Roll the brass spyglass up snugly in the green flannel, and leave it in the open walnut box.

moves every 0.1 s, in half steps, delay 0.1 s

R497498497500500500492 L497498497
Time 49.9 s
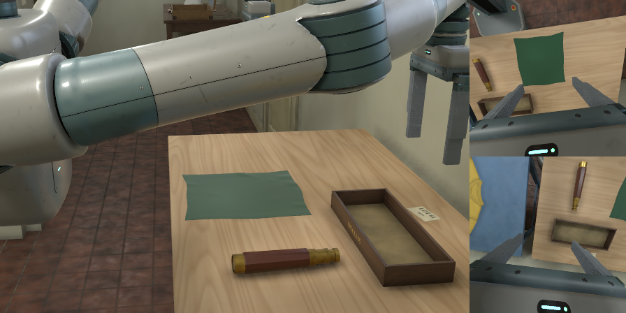C520 R585578474500600500487500599128e531524408 L516573602500600500486500599128e432493615

R476512506 L479516494
R445536519500498500493 L447544488
R417558532 L418572485
R401568539500498500492 L401586483
R396568541500498500500 L398588482
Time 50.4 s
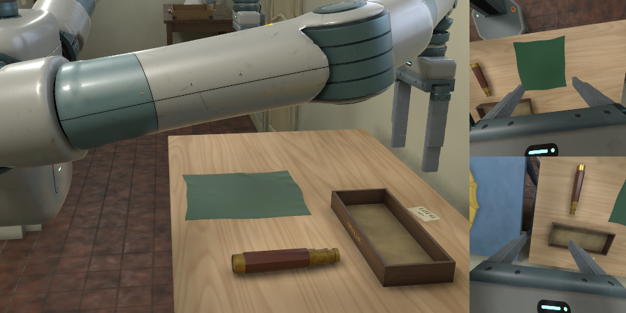C520 R577585477500600500486501599105e532526406 L508581601500600500486500599128e427497618

R395572543502498501493 L398590480
R396572541502498501500 L398590480
R397572539502498501492 L398590480
R399568538 L404588478
R406564538501496503500 L413586475e443578519
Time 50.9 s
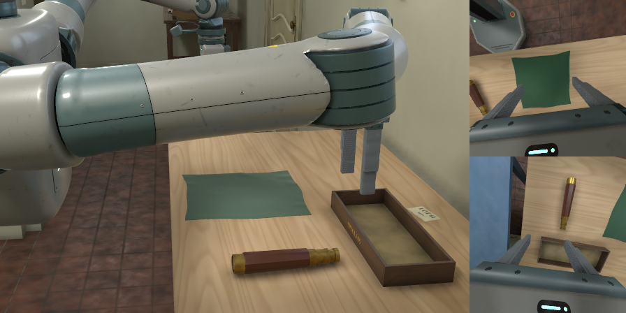C520 R556600486501600500485500599090e533533404 L488600597500600500486500599128e411515627

R414558533501498503493 L427578472e466538506
R432546527 L456560470e490520503
R446536518 L480544464e509558510
R457528516500498500500 L497534464e521572512
R462526515 L505530465e531544508
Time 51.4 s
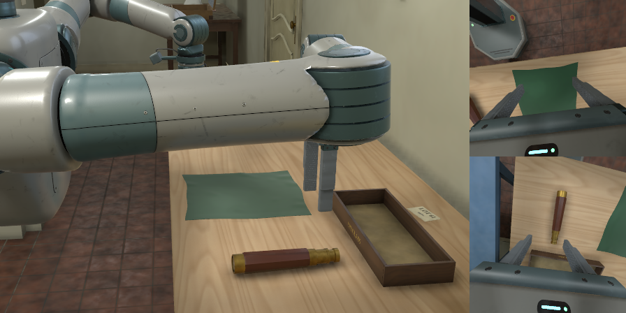C520 R541610492500600500484500599083e533539407 L477614591500600500487500599128e403527630

R461526517500498500492 L507528466e543488500
R458532514 L515524461e567424487
R456538513 L531518452e598386474
R454546514 L544516448e620380463
R456554515502498501495 L553518441500502500497
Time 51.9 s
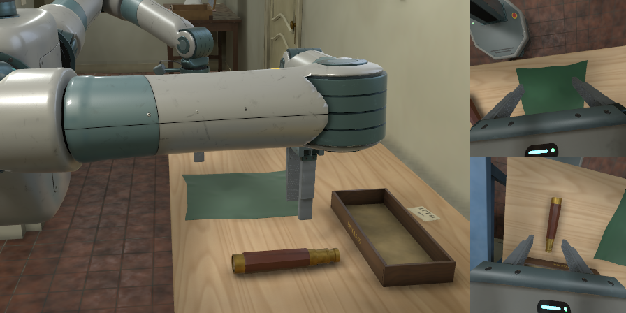C520 R533617496500600500483500598075e534542411 L481619584499600500486500599128e413524630

R464576516 L564522428
R472590511 L575524413498502499484
R485572505500500500500 L580524398499504497500
R494540500 L577522386499510497468
L565518377499514497500
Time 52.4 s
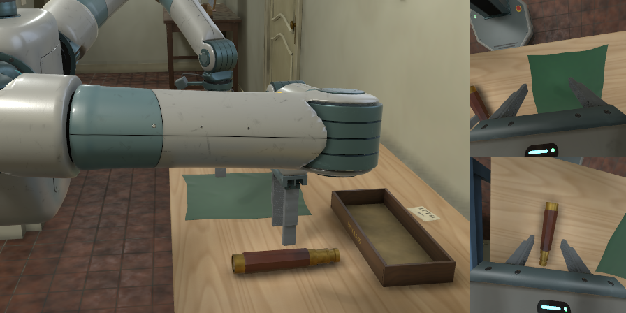C520 R527632499500600500482500598070e533552414 L495624568499600501488499599095e444507619

L554514371498520499460
L544510369498522499500
L537508377498522499500
L525504413499516497500e573504440
L512500453e534508473
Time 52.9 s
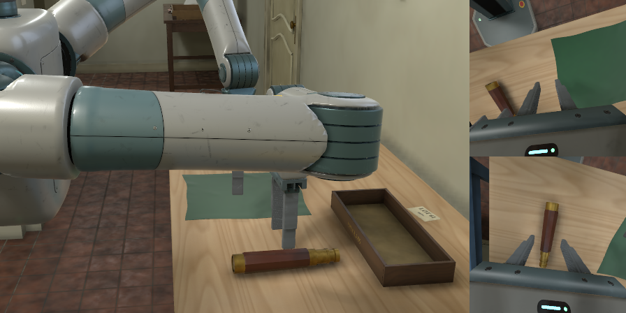C520 R527633499500600500482500598070e533553415 L505628543499600501502499600040e474503599

Le508508497
hold
L498498499498500499500
L499498497
hold
